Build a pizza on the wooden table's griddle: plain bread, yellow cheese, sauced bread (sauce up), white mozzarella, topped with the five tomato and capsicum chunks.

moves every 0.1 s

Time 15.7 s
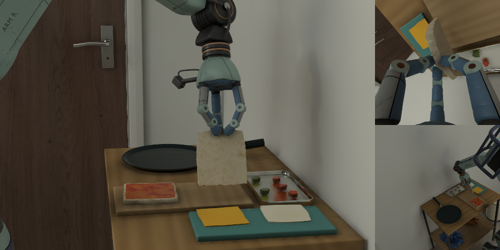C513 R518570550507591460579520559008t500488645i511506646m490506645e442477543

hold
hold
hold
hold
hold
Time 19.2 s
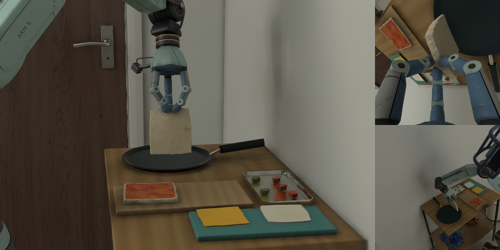C513 R489572610506591459579520557007t500488646i510506646m490506645e438485568

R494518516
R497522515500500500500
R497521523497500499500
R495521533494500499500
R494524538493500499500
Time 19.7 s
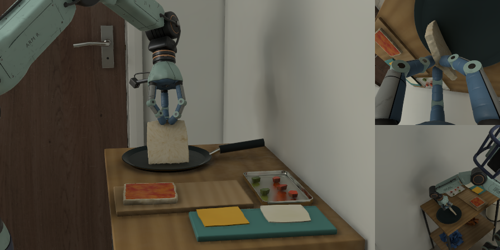C513 R486583623507588454580523556007t500488646i510506646m490506645e441496580

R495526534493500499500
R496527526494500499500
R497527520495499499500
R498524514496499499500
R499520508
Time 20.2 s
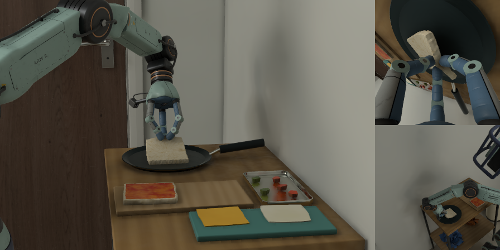C513 R485597635508583445580528553007t500488646i510506646m490506645e442517596

R500514503499500500500t500497500i502501500m498501500
R500508501t500493501i506503501m493504501
R500503501t500483501i515509501m484509502
R500499503501500500500t500491501i508505501m491505502
R499496506503500500500t500484500i515508500m486509501
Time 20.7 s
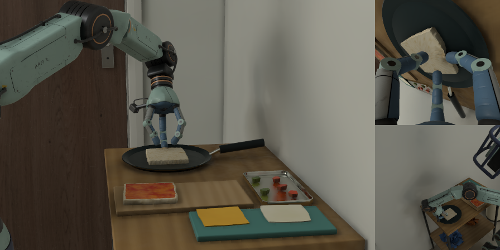C513 R485599637508583445580528553033t500475647i521512647m479512647e442521598

R499495508504500500500t500482500i517509500m484510500
R499497505
hold
hold
hold
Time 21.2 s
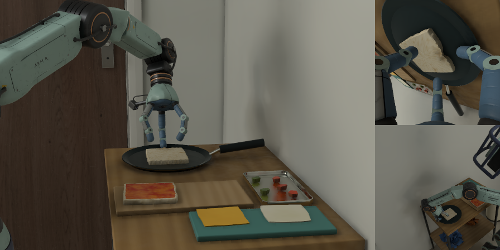C513 R484598638508585448580526554069t500457647i537521647m463522647e441520598

R502487494
R505475486501500500500
R509477471502500501500
R512486457503500501500
R515493450504499501500
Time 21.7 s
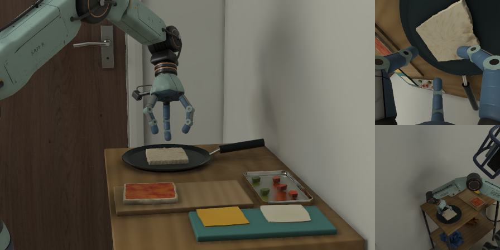C513 R489590624508587451579524556070t500457647i537521647m463522647e443506588

R515496448504499501500
R515498449504500501500
R515498448504500501500
R515498449503499501500
R515498449503499501500
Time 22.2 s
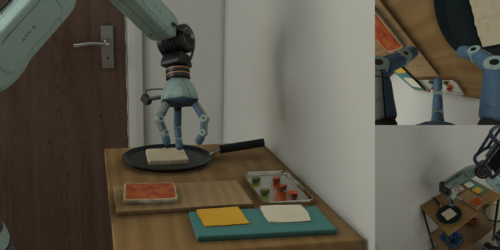C513 R497589595507590458578522559070t500457647i537521647m463522647e444489568

R515498448504500500500
R516498448504500500500
R516498447504499501500
R515498448503499501500
R515497448503500500500
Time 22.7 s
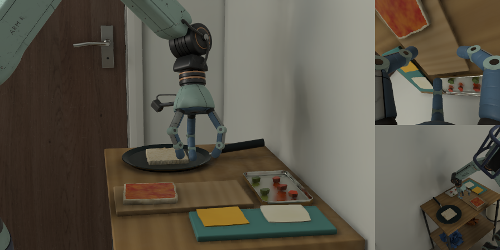C513 R505588566506593465577518561070t500457647i537521647m463522647e443480551

R515498449504500500500
R515499448504499501500
R515499448503499501500
R516501447503499500500
R515503450503499500500
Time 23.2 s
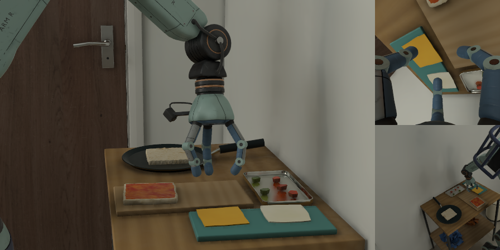C513 R514588538505596472576514563070t500457647i537521647m463522647e443477539

R512503459503500500500
R508503470502500500500
R504502484
R502501495
hold
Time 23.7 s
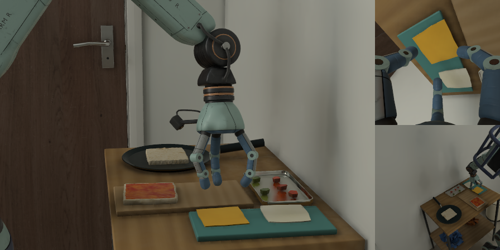C513 R517589527505597475576512564070t500457647i537521647m463522647e445478534

hold
R499512498502500501500
R498525495504500501500
R499527496501500500500
R499524499497500499500
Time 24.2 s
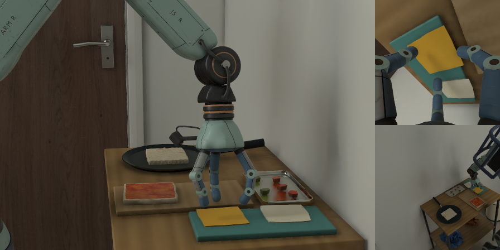C513 R517599525504597477576512564070t500457647i537521647m463522647e449480533

R499518501
R500512500
R500506500
Ri503502501
Ri504503501
Ri505504501
Ri506505501
R500500500i507505501
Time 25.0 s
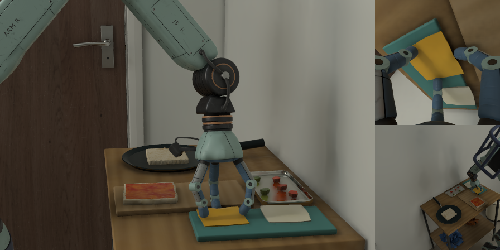C513 R517603526505597476576512564067t500457647i533519646m463522647e452483534

R500499499t500501500i502502501m501499500
Rt500502500i503502501
R500500499t500505500i499500501m504497500
R500498500t500503499i496497499m504497499
R500496501t500503499i495497499m504497499
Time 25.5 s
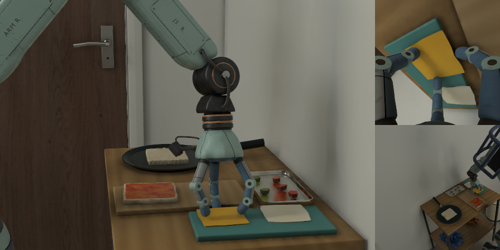C513 R517602525505597475576512564062t500461646i534520647m467519646e451482534

R500495500t500503499i494496499m504498499
R500494498t500504500i497498500m504498500
R501494496i497498501
R501495494t500504501i496498501m503498501
R501496494t500504500i496498500m503498500
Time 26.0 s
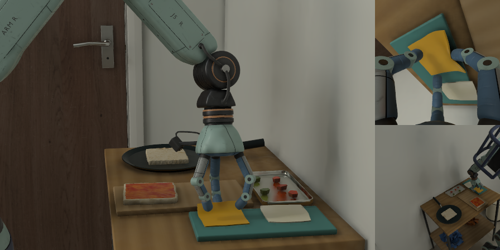C513 R517599524505597475576512564050t500466646i528516647m471517647e450481533

R501496496t500504500i495497499m504498500
Rt500505500i495497500m504498500
R500498500m504498500
R500499500t500504500i496498500m504498500
Rt500504500i496498500m504498500
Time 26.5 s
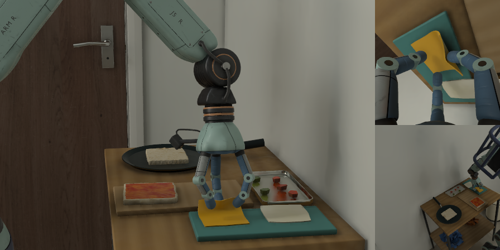C513 R517598523505597475576512564037t500472646i522513647m477514646e449481533

Rt500504500m504498500
R500500501t500504500m503498500
Rt500502499i496497498m503498499
Rt500502500i499499500m501499500
Rt500502500i496498499m503498499
R500501500t500503501i498499501m503498501
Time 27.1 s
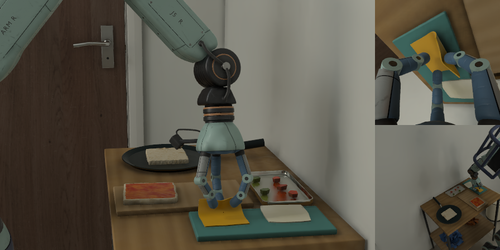C513 R517598523505597475576512564028t500477646i519510646m481511646e449481533

R500501501t500501500i498499500m501499500
R500501501t500502499i497498499m503499499
R500501502t500505500i496498500m504498500
R500501502t500504500
R499501502t500503501i497498501
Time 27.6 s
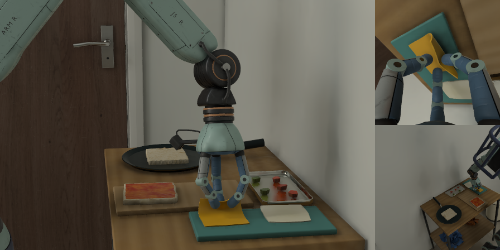C513 R517598524505597475576512564017t500483646i514508647m486508646e450481533

R499501501t500504500i496498500m504498500
R500501500t500504500i496497500m504498500
Rt500505500i495497500m504498500
R500499499t500505500i495497500m504497500
R501490496498500500500t500505500i495497500m504497500
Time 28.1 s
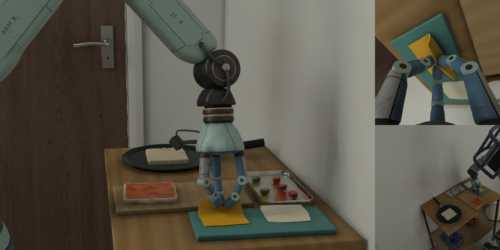C513 R517598524505597475576513564005t500489647i508505647m490506647e450481533

R501480493496500499500t500505500i495497499m504497500
R502470490495500499500t500505500i494496499m505497500
R502464487494500499500t500506499i493496498m506497499
R502466488495500499500t500502499m507496499
R501474491496500500500t500505498m506497497
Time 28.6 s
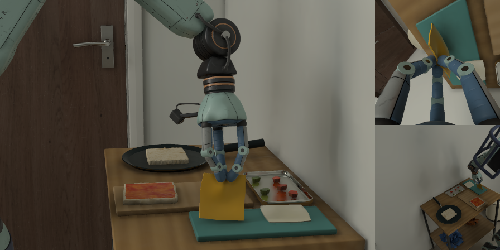C513 R518582518507594467576517563002t500490648i507504649m492504649e442476532

R501485495497500500500t500507496i492495495m508496495
hold
Rt500507497m507496496
hold
Ri492495496
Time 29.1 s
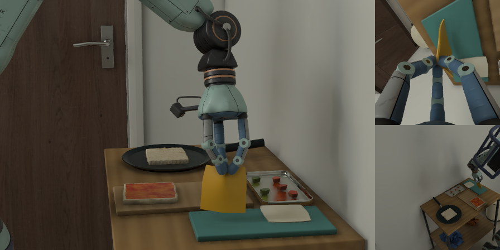C513 R518579517507593465576518562001t500491648i507504649m492505648e441475532

hold
hold
hold
hold
hold
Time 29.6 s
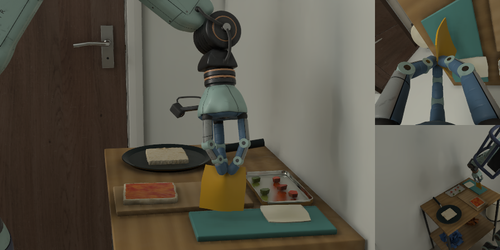C513 R518579517507593465576518562001t500491648i507504649m492505648e441475532

hold
hold
hold
hold
hold
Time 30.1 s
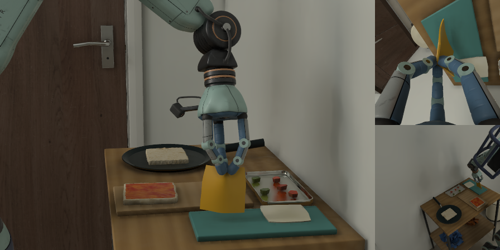C513 R518579517507593465576518562001t500491648i507504649m492505648e441475532

hold
hold
hold
hold
hold
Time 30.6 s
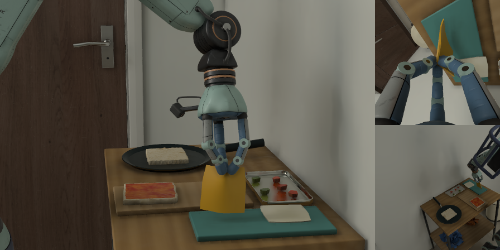C513 R518579517507593465576518562001t500491648i507504649m492505648e441475532

hold
hold
hold
hold
hold
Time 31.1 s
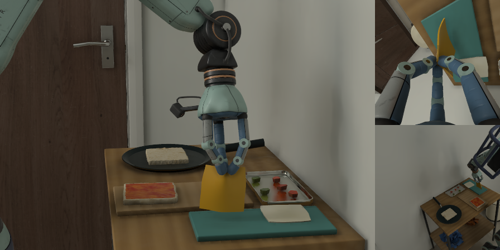C513 R518579517507593465576518562001t500491648i507504649m492505648e441475532

R496497514
R492495529500501500500
R488493541499501500500
R486493547499501500500
R484493550
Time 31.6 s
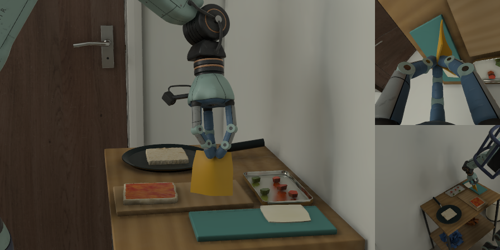C513 R512576536507593463577518561001t500491648i507504649m492505648e438474537

R484494550500501500500
R484496552
R484498553499501500500
R485499551
R485500552
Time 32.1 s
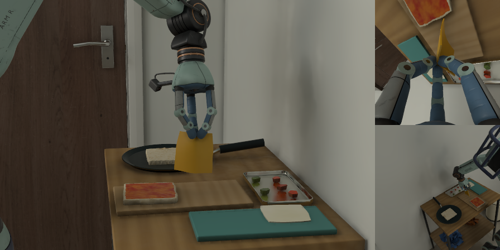C513 R504574564507592462578519560001t500491648i507504649m492505648e437475545

R484501551500501501500
R484501551
R485501551500501500500
R484501551
R485501549500500500500
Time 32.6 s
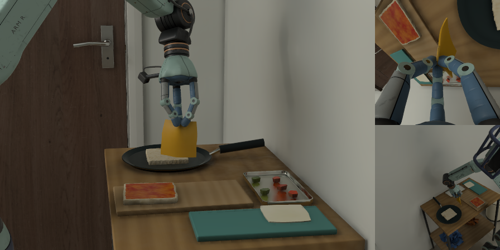C513 R495575590506592461579519558001t500491648i507504649m492505648e438480558

R486501545499500500500
R487502541
R489502536500501500500
R491505530
R493510525
